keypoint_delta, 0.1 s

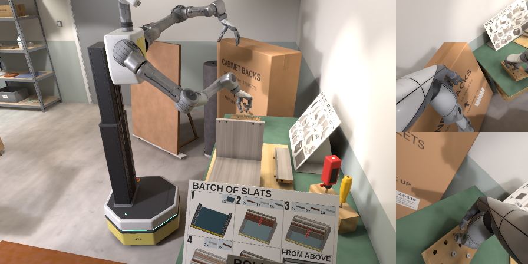R 268 687 1634, -1 100 0, 99 1 11, 6, tips 16 35 134, 17 66 135, 7 47 81, -11 43 72. L 191 324 1954, -17 98 0, -97 -17 19, 104, tips 9 10 133, 25 -112 134, 7 -113 135, -11 -114 132. Base. Camera 1509, -1 45 89, 100 3 0

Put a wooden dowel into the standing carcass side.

R499504498497501501506500501t500500499i500501500m500500500r500500500 L500500499t500500500r500500500 B500500500
